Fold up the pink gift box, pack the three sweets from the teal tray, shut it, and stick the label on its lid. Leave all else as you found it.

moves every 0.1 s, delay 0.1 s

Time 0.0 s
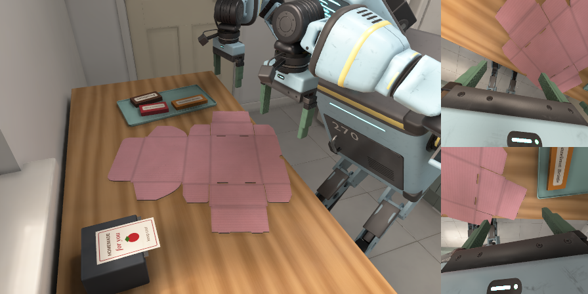C536 R511608489501600500444501583110e549560556 L538591392500600500444500583110e592554341

hold
R500498500 L500498500
R500494500e499496501 L500494500e496503499
R500488500e499492502 L501488501e494502499
R500483500e499487501 L500483500e495496500
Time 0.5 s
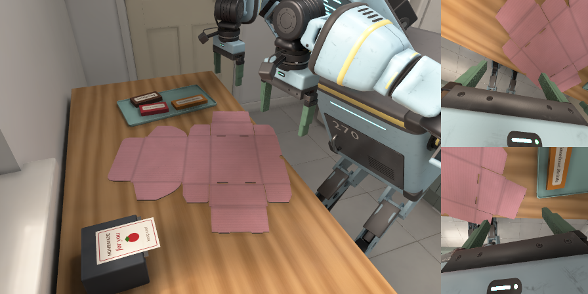C536 R511605489501600500444500583110e549558556 L538588392500600500444500583110e591554341

R500479500e500484501 L500478500e496492502
R500477500500500501500e500483501 L501476501500500501500e497489503
R501479500e500483501 L500479500e498488502
R501481500e500482501 L500481500e499486502
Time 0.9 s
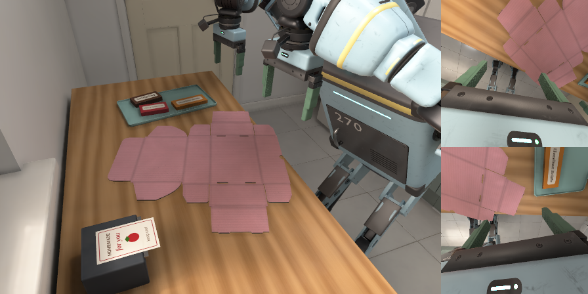C536 R511596489500600500444500583110e549550556 L538577392499600500444500583110e590550342

R500481500e500482501 L500481500e499485503
R499481500e500482501 L500481500e500485503
R500483500e500483501 L500483500e500486502
R500482500e500482501 L501482500499500500500e500485503
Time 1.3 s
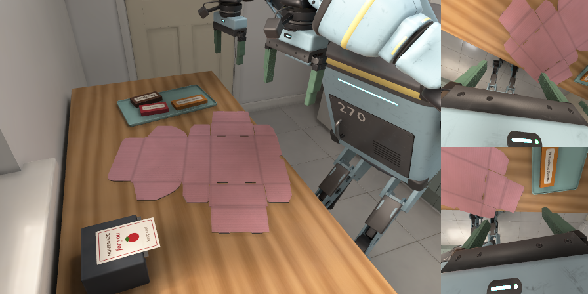C536 R511587489500600500444500583110e548542556 L538569392499600500444500583110e590543343

R500480500499500500500e500481501 L501480500e501483503
R500478500e501479501 L500478501e502481503
R500480500e500479501 L500480501e502482503
R500481500e500478501 L500480500e503482503
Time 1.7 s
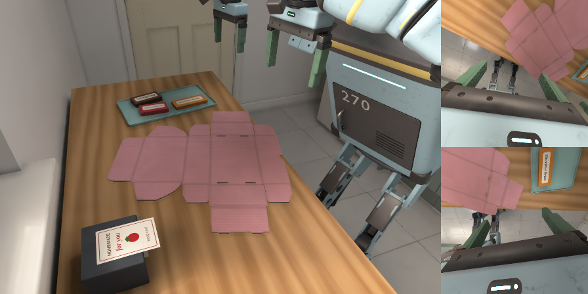C536 R512577489500600499444501583110e549533556 L539559392499600499444500583110e590535345

R500479500e501477501 L500478500500500501500e504480504
R501479500e501477501 L500479500e504481504
R501480500500500501500e501477501 L501480500e504481505
R500481500e501476501 L500481500e505481505
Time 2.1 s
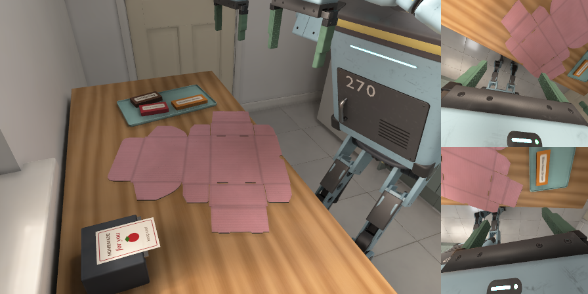C536 R512568489499600499444500583110e549523557 L539549392499600499444500583110e592526346

R500480500500500500500e501474500 L500481500e505480507
R499483500e501473499 L499483500e506482507
R499487500500500499500e501473498 L498488499500500499500e507484508
R499493499501500499500e499480498 L498495499e505491506
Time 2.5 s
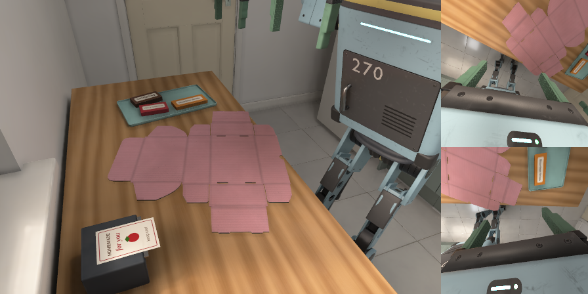C536 R512561489500600499444501583110e550511557 L538543392499600499444500583110e595518350

R499500499501500499500e497492497 L498502499501500499500
L498504498
R499499500
hold
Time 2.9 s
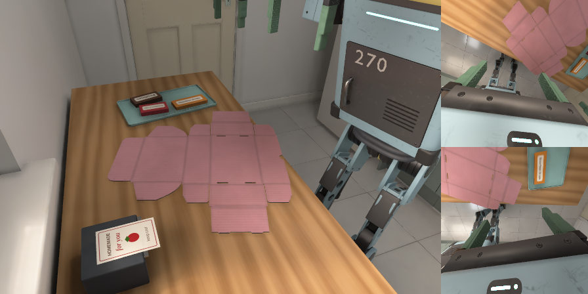C536 R511562489501600500444500583110e549509556 L538544391500600500444500583110e595519350

hold
B499500499
B494501491
B483503475
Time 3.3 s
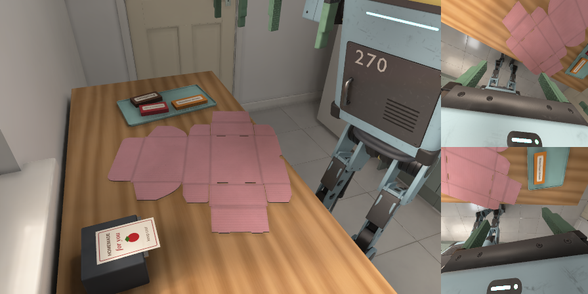C536 R512562490501600500445500584110e551509557 L537544393500600500445500583110e595519351

B471505457
B463506445
B460507441
B463506446
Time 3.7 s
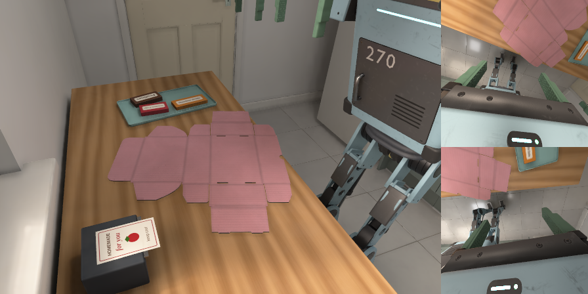C536 R535561514501600500459501591110e583509574 L545543414500600500458500591110e594518363

B472505459
B484503476
hold
hold
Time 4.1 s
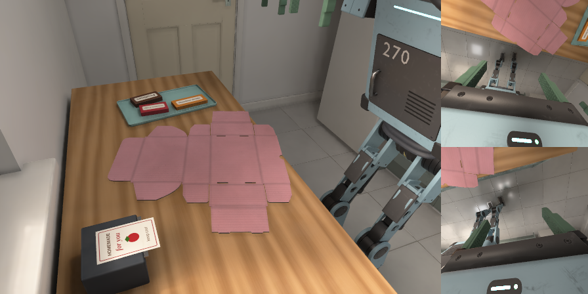C536 R549561525500600500467500594110e602509581 L551543425500600500466500594110e595518370

hold
R500500500
L503498501
hold
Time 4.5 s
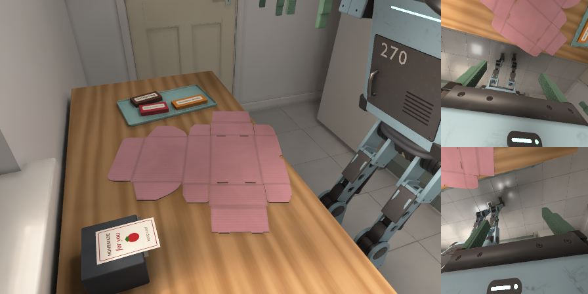C536 R548561525501600500466500594110e601509581 L550543424500600500466500594110e595518370

hold
hold
hold
hold
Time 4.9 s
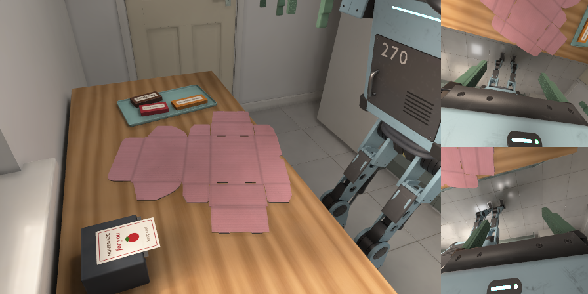C536 R548561525501600500466500594110e601509581 L550543424500600500466500594110e595518370

hold
R500500500 L500501501501499500500
L500502504503499500500
L500502506505498499500
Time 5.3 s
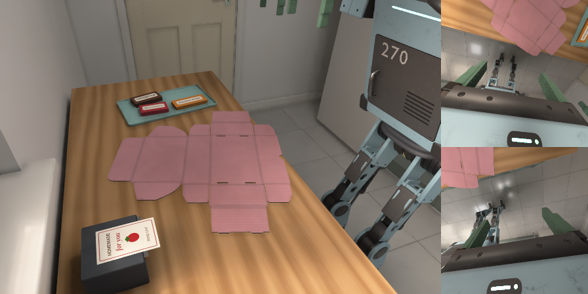C536 R548561525501600500466500594110e601509581 L550544425500600502465498594110e595519369

L500503509507496499500e499502498
L500503512509495498500e501501496
L501503515511494498500e501502495
L501503518513492497500e500505494
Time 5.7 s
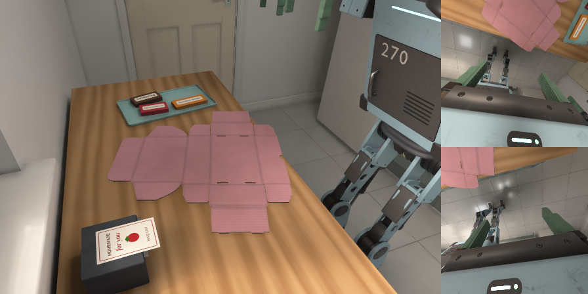C536 R548561525501600500466500594110e601509581 L550545430502599515458487590110e595520368

L502503520514491495500e500508493
L502501521516489494500e500508492
L502497523518488493500e501507491
L502495525520487491500e501508491
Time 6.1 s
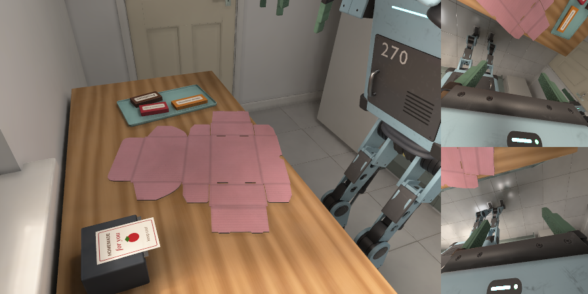C536 R548561525501600500466500594110e601509581 L551545440506592539442471576110e595523365

L501493525521485488500e500510491
L500488525522483486500e501510489
L499485524523482483500e501512489
L497480521524481481500e502512488
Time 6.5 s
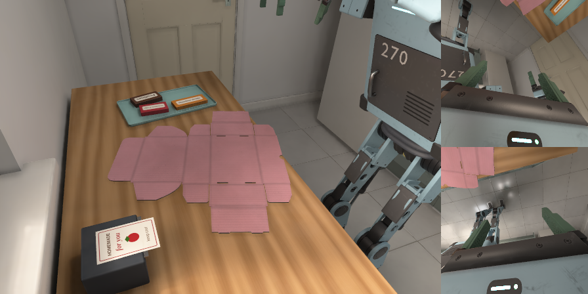C536 R548561525501600500466500594110e601509581 L551541451509572569419465547110e595528360

L494476519525481479500e503512488
L490475514526480475500e503514487
L486472510527479472500e503514487
L481472503526479470500e504515487
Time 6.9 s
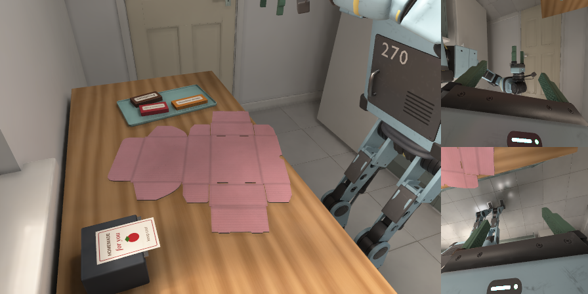C536 R548561525501600500466500594110e601509581 L546529458503536593401489508110e597533355

L476472497527480468500e504515487
L472473491528480466500e505514487
L466479484528480463500e505516487
L462482476528481462500e506515488
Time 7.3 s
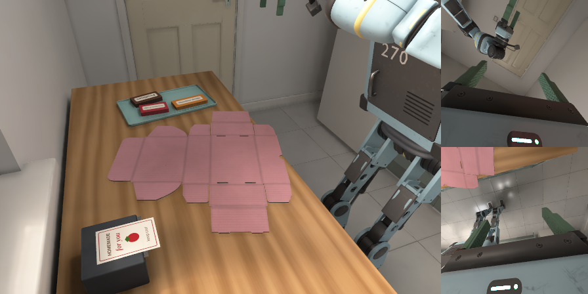C536 R548561525501600500466500594110e601509581 L534518454481499598411542483110e599539350

L459491470529481461500e506516488
L459498465529481461500
L458509460529482460500
L459518457529482461500
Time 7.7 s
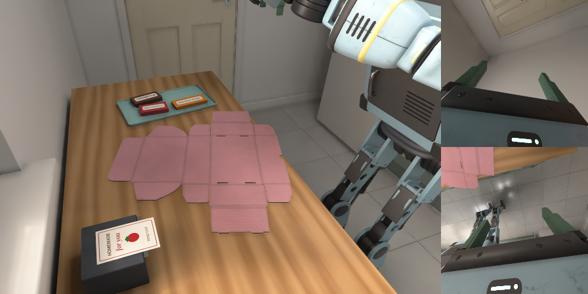C536 R548561525501600500466500594110e601509581 L516517438447479582457590495110e602545344

L461527454529482461500
L467535453529482462500
L473543453528481464500
L478549453527481465500
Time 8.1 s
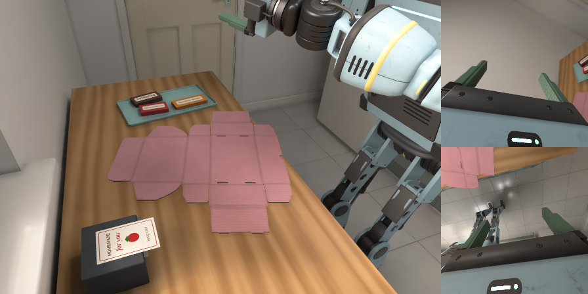C536 R548561525501600500466500594110e601509581 L501533417417489554510593535110e606552340

L485554455525481466500e508509491
L492557457524480467500e509507491
L500559461522480469500e508509492
L506558464520481471500e508509492
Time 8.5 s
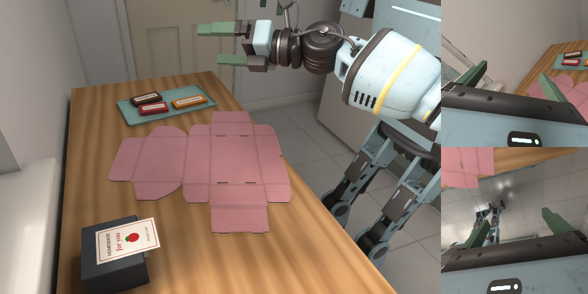C536 R548561525501600500466500594110e601509581 L498558398406518528533561572110e609557336

L512557468518481472500e508508493
L517553472516482474500e508507494
L520551475514482476500e507507494
L522547478512483478500e507507495
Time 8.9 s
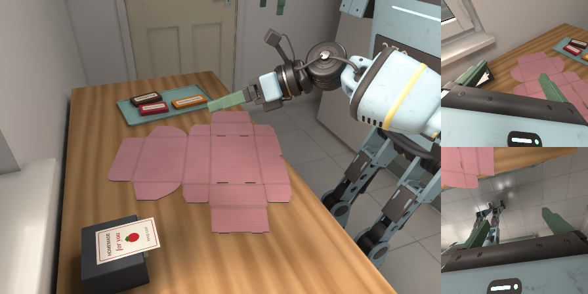C536 R548561525501600500466500594110e601509581 L505582385414550511527526593110e613561333

L524541481510484480500e506505496
L524534484509486482500e506503496
L524533486507487484500
L521525489505489487500
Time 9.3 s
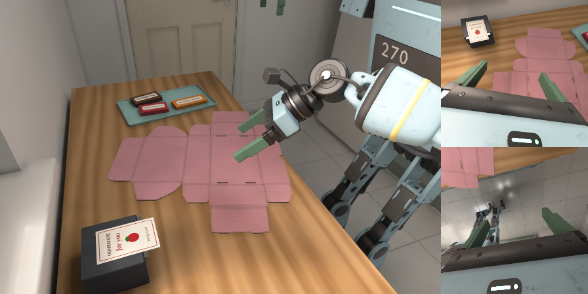C536 R548561525501600500466500594110e601509581 L516599378429571502509507599110e616563331

L519520492504491488500
L516516494504493490500
L512512495503494493500
L508508496501496496500
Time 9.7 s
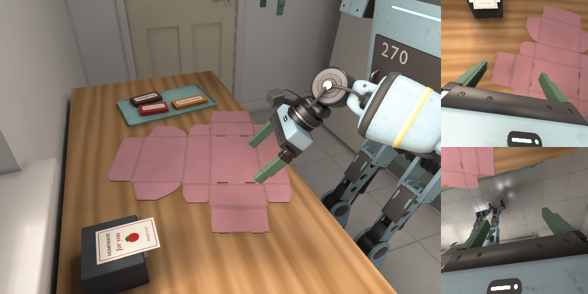C536 R548561525501600500466500594110e601509581 L523606375441580499498500600110e617565330

L504504498500498498500
L501502500
hold
L500500500
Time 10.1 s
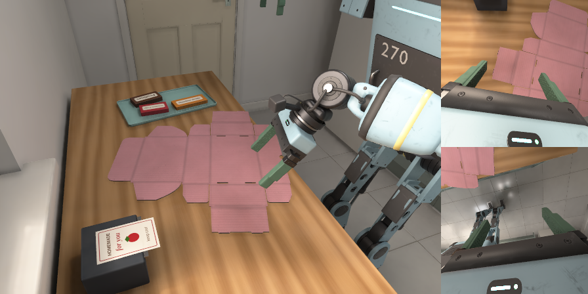C536 R548561525501600500466500594110e601509581 L524607374442582498496500600110e617565330

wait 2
R499501501
R498503503499502500500
R497506506499503501500
R496508508499504502500
R495511509498505501500
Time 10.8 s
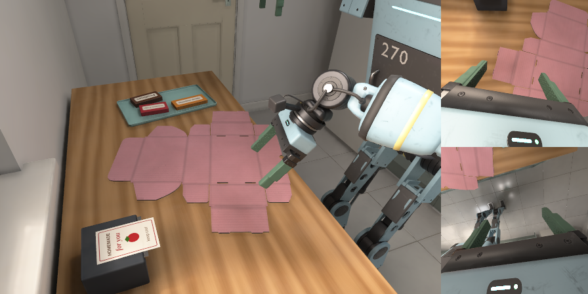C536 R547563527500600499469501595110e601512583 L524607374442581498496500600110e618565330

R494514510497506501500
R493517510497506502500
R492520509497507502500e500527511
R491523507496507502500e498532511
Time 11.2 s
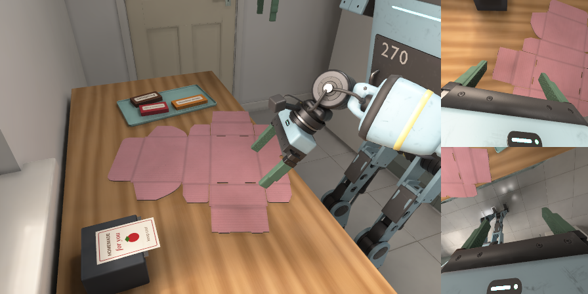C536 R544570531497600494478505597110e602522587 L524607374442581498496500600110e618565330

R490526504496506501500e496532509
R490528500497506501500e493532506
R489530495497505502500e490534503 L500501500500500499500
R488531489497503502500e487536501
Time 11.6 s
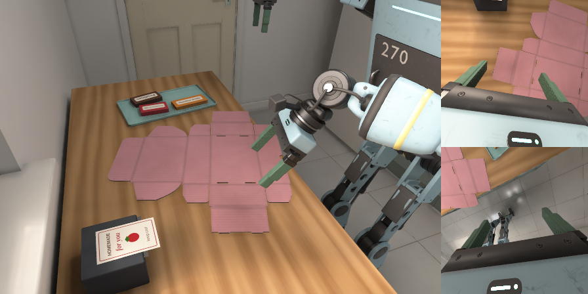C536 R540582532494599489488510599110e599536590 L524607375442582498496500600110e617565330

R488530484497502502500e484532497
R488529478498501502500
R488528472498500503500e477529490
R487524468499498504500e476526487
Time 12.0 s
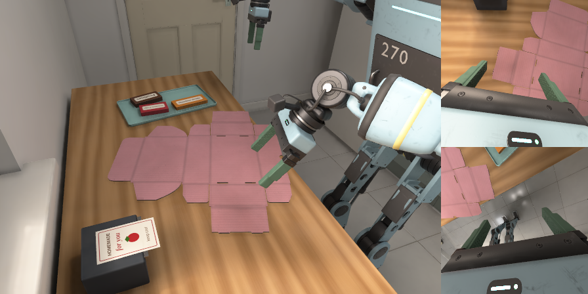C536 R534595524492599485490514598110e591550587 L524607375443582498496500600110e617565330

R487521463500497505500e472523483
R489518463500496505500e473517482
R490516463501495505500e473514481
R491512462501495506500e473512478
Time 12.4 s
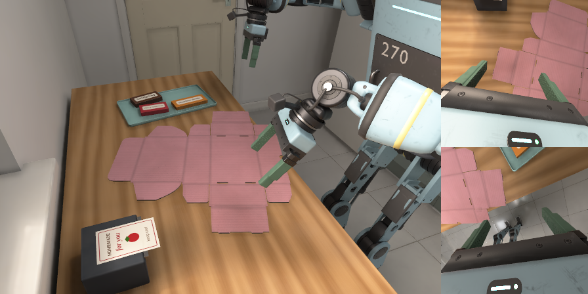C536 R529605506485598485482512598110e578559579 L524608375443582498496500600110e617566330

R492507463502495507500e475506479
R493506466502495507500e477502479
R494504469502495507500e479500480
R495502473502495507500e482498481
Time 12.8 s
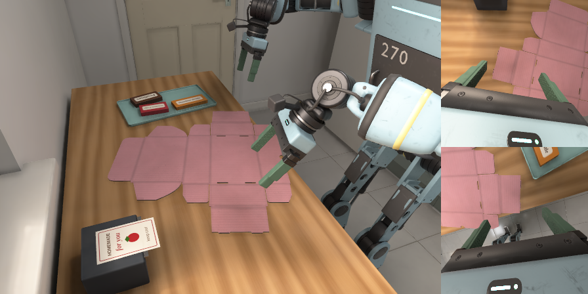C536 R526608492476596486475508596110e568561569 L524607374443582498496500600110e617565330

R496501477502495506500e485497484
R496499480502496505500e486494485
R497500484502497504500e489496488
R498499488501497504500e493498491
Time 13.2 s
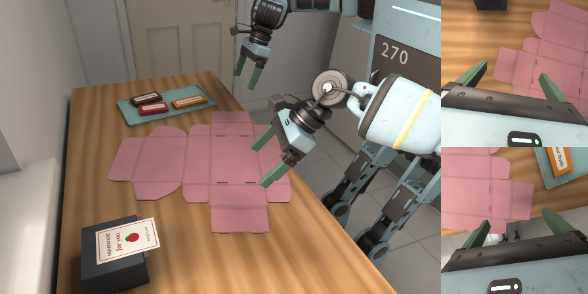C536 R524608482469594488468502595110e562559563 L524607374443582498496500600110e617565330

R499499493e496498495
R500500497500499501500
R500500499
hold
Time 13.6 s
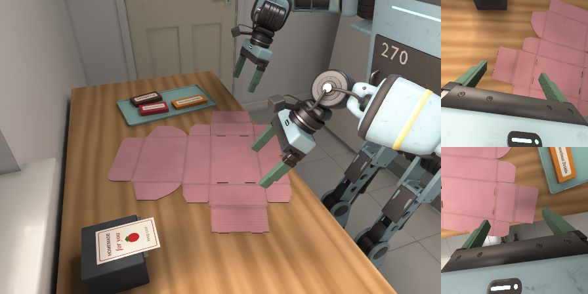C536 R524608479466593487466500594110e560559561 L524607375443582498496500600110e617565330

hold
R489505494500501500472 L489505506500500500472
R478511488500501500460 L478511512500500500460
R473519486500500500460 L473519516500501500460e480506521
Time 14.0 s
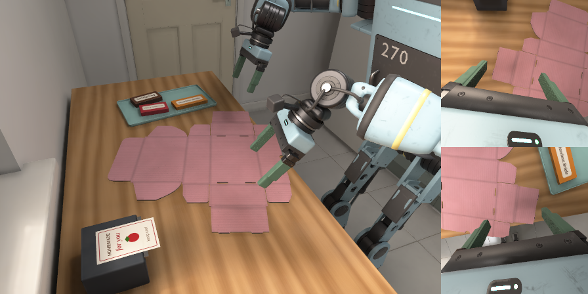C536 R521609477466593488466500594095e558560558 L521608376443582498496500600099e613566334

R473523486500500500460 L474523515500500500460e481507522
R475529486500500500460 L475528515500500500460e482512525
R475535486500500501460 L475535515500500500460e483516528
R475542487500500501460 L475542514500500501460e485519531
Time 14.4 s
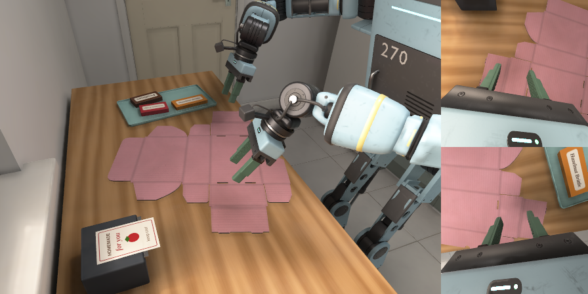C536 R509621471467593488466500594037e554566549 L509620383443582498496500600042e605571345

R477545488500500500470 L478545513500500500466e487520531
R487529493 L487528507e493512520
R497510498 L497510502
hold
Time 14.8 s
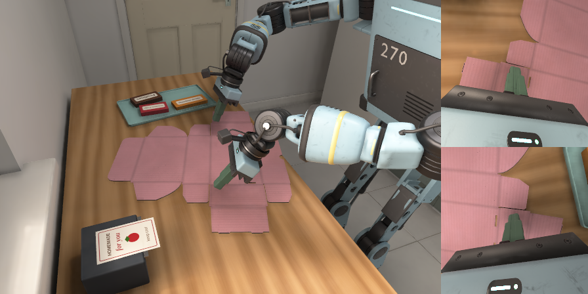C536 R501636467467594488466500594000e553571542 L501635387443582498496500600000e601577354

hold
hold
hold
R499499500 L499499500
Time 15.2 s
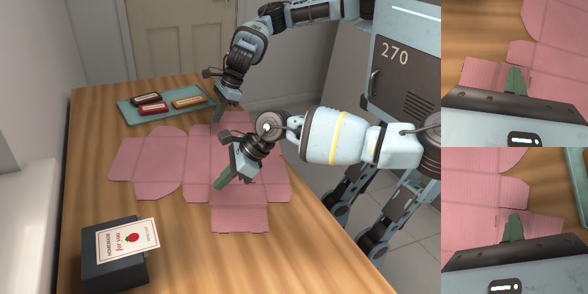C536 R501636467466593488466500594000e553571542 L502635387443582498496500600000e601577354

R499499500 L499499500
hold
hold
R500509499 L499509500
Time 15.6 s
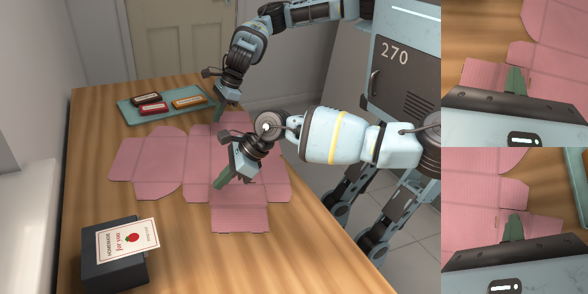C536 R501635467466593488466500594000e553571542 L502635387443582498496500600000e601577355

R500517498 L499517500500500501500
R500517498500499500500 L499518500
R499512500 L499511499
R500509500 L500508500
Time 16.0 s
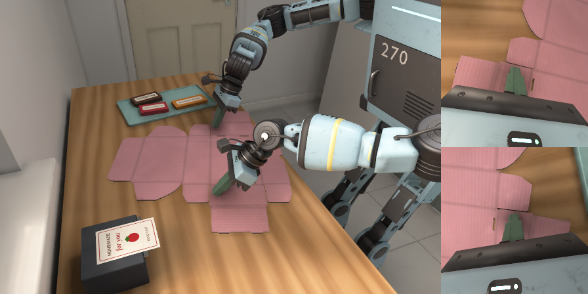C536 R501642466466593488466500594000e553574541 L501641387442582498496500600000e601580357

R501507499 L502507499
R505508497 L510507496500500497500
R509508493501498498500 L521507493501499494500
R516508487501496497500 L535508488501497492500
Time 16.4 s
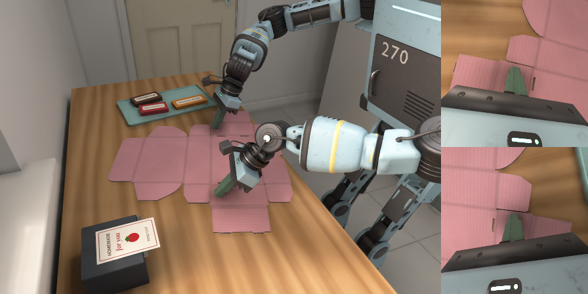C536 R501642466466593488465499594000e553575540 L505641386444583498496499600000e603580354

R521508482501495497500e497502492 L545508484500497489500e518498470
R522509479501495496500 L549508483500497488500e519496470
R521509480501495496500 L549508484500496488500e521497473
R521508480501494497500 L549508485501496488500e522498475
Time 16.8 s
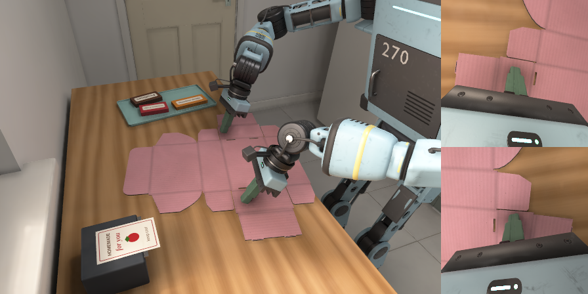C536 R510642458470594487458499591000e552575536 L524642380455589496491500600000e612579341

R521508480500494497500 L549508486501497488500e522498476
R522508479500494498500 L550508486501497490500e524499477
R521508480500494499500 L548508488501496492500
R518508482500494499500 L540508490500496494500
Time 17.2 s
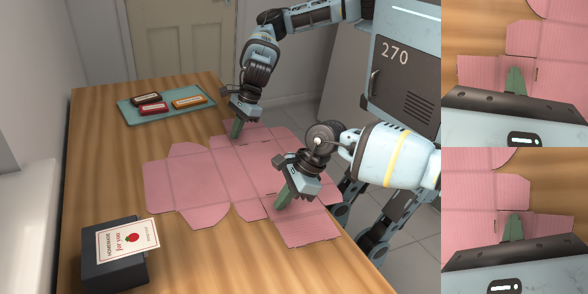C536 R519642449472595484449499586000e551576532 L546642375467594496485499599000e623578331

R514509487500496498500 L530508493
R510509491 L519508495500499497500
hold
hold
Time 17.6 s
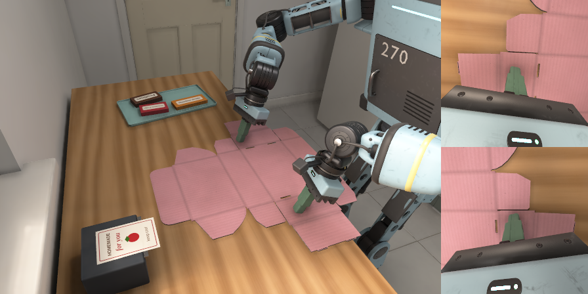C536 R521642447472595484448499585000e551576530 L552642374468595495484499599000e627578327

hold
R505508499 L504507500
R505508501 L505507501
R506508503 L506507503500501498500
R506508504 L506507504
